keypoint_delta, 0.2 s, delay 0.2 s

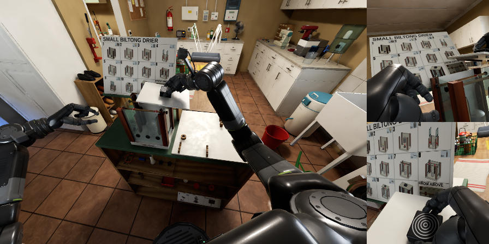R -74 262 492, -77 64 5, 4 -4 100, 44, tips 14 18 124, 23 77 125, 6 77 125, -10 42 56, -22 42 51. L -382 339 403, 73 56 38, -17 70 -69, 7, tips 15 -31 125, 16 -61 125, 7 -44 74, -10 -41 66, -22 -40 59. Base. Head -20 42. Camera 576, 0 67 74, 100 0 0

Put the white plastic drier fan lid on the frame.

R392489494523524528534529497t504535489i498481496m499482495r500500501l500500500 L499500500499503496501497502t500500500i500500500m500500499r500500500l500500500 B500500500 E501500
